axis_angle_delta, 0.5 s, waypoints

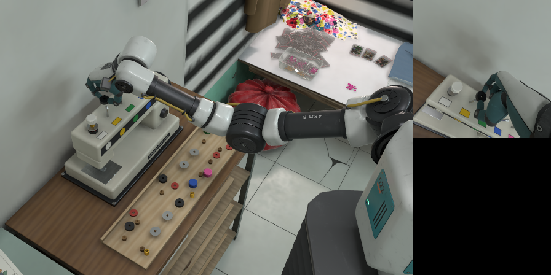R 644 -446 272, 0 0 -100, 86 -51 0, 11, tips 17 29 107, 18 64 108, 6 45 62, -10 43 56, -22 42 51. Base. Camera 439 495 1207, -5 -66 -75, -100 0 7

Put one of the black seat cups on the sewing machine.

position: -0.2 0.0 -1.0; gripper: 0.0; thumb: 0.0 0.3 -0.2; index: 0.1 -0.6 -0.2; middle: 0.0 0.0 0.0; ring: 0.0 0.0 0.0; little: 0.1 -0.1 0.1
base: 0.0 0.0 0.0
